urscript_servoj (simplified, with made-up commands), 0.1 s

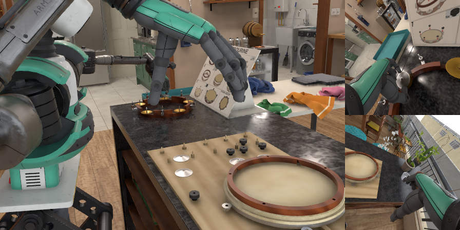R joints 99 104 -42 129 96 -102 41, 302 -394 328, 5 -2 -100, 96 -29 5, 96, tips 15 -12 123, 21 106 124, 4 106 125, -13 107 122, -28 104 102. L joints 85 86 -90 61 69 -52 45, 430 761 31, 1 0 -100, -50 -86 0, 27, tips 15 -18 108, 17 -75 108, 6 -45 63, -10 -43 56, -22 -42 51. Torso joints 279. Base. Camera 193 -840 444, 16 94 -30, 98 -19 -6
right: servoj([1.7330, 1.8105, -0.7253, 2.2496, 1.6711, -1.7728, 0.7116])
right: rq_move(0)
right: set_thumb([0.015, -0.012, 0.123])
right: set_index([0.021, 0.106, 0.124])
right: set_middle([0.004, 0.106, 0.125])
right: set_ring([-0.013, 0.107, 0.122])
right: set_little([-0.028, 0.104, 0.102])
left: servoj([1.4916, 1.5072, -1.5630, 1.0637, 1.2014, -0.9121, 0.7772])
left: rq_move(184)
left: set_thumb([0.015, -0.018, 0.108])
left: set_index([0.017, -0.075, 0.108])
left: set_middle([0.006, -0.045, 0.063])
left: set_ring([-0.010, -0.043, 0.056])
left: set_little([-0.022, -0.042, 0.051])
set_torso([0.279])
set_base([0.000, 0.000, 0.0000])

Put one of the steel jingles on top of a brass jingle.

left: servoj([1.4690, 1.4997, -1.5728, 1.0543, 1.2092, -0.8833, 0.7889])
left: rq_move(224)
left: set_thumb([0.015, -0.029, 0.104])
left: set_index([0.019, -0.062, 0.104])
left: set_ring([-0.011, -0.043, 0.056])
left: set_little([-0.022, -0.042, 0.052])
set_base([0.000, 0.000, -0.0002])
